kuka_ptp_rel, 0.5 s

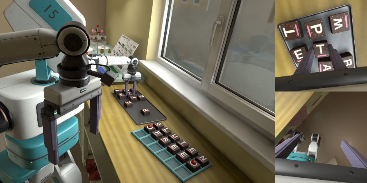R joints 155 28 -125 83 -37 102 -137, 401 -183 369, 0 0 -100, 0 -100 0, 128. L joints 90 128 -92 70 -89 88 82, 19 762 31, 0 0 -100, 65 76 0, 44. Torso joints 276. Base. Camera 717 -503 726, -41 81 -42, 87 49 10

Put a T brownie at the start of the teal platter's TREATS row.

R: PTP_REL {A1 -0.05, A2 0.18, A3 -0.08, A4 0.46, A5 -0.10, A6 -0.34, A7 0.11}
L: PTP_REL {A1 -1.55, A2 0.23, A3 7.05, A4 0.76, A5 -1.00, A6 5.79, A7 -0.40}
L: GRIP(44.3)
SET_torso({t1 2.2})
